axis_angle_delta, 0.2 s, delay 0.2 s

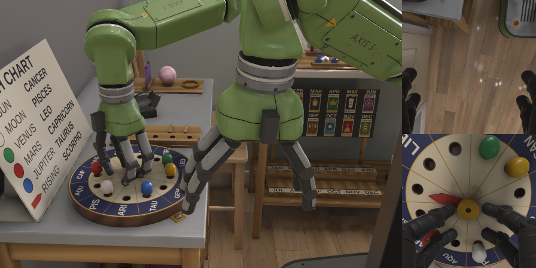R 620 44 45, 0 0 -100, -62 78 0, 33, tips 18 -25 146, 18 24 147, -18 24 146, -18 -24 146. L 453 312 171, 5 -6 -100, -100 2 -6, 126, tips 18 74 147, 18 -74 147, -18 -74 147, -18 74 147. Camera 563 709 474, -12 -87 -47, -99 13 0

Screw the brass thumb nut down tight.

right position: -1.5 0.7 0.1; rotation: 0.00 0.00 1.00 54.4; gripper: 3.3; thumb: 0.0 -0.1 0.0; index: 0.0 0.0 0.0; middle: 0.0 0.0 0.0; ring: 0.0 0.0 0.0
left position: 0.0 0.0 0.0
